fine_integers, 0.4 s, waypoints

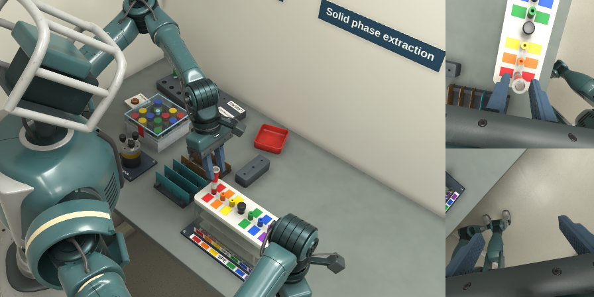R 381 -380 277, 0 0 -100, 0 -100 0, 110. L 394 37 228, 13 -22 -97, -86 -50 0, 29. Base. Camera 59 -855 1188, 27 68 -68, 95 -32 6
38114,-38024,27675,31377,-1,30,11000,39407,3660,22795,25951,-14894,3327,2909,0,0,0

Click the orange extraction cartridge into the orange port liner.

38148,-38042,27657,31376,-2,31,11000,39446,3673,23626,25959,-14895,3310,3240,11,-12,0
